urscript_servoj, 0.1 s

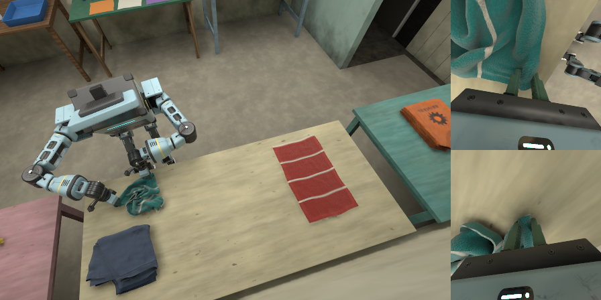R joints 128 37 -96 97 -89 83 -75, 555 -171 814, 5 4 -100, -71 -70 -6, 22. L joints 121 21 -88 108 84 -92 -3, 462 40 814, 7 1 -100, -100 0 -7, 23. Torso joints 293. Base. Camera 1139 302 2000, -48 17 -86, 39 92 -4
servoj([2.2271, 0.6502, -1.6696, 1.6936, -1.5482, 1.4413, -1.3115]) # right
rq_move(205) # right
servoj([2.1176, 0.3684, -1.5336, 1.8902, 1.4664, -1.6072, -0.0514]) # left
rq_move(203) # left
set_torso([0.293])
set_base([0.000, 0.000, 0.0000])

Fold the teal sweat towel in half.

servoj([2.2223, 0.6428, -1.6717, 1.6839, -1.5516, 1.4385, -1.3135]) # right
rq_move(212) # right
servoj([2.1147, 0.3654, -1.5384, 1.8823, 1.4612, -1.6051, -0.0564]) # left
rq_move(206) # left
set_base([0.000, 0.000, 0.0001])
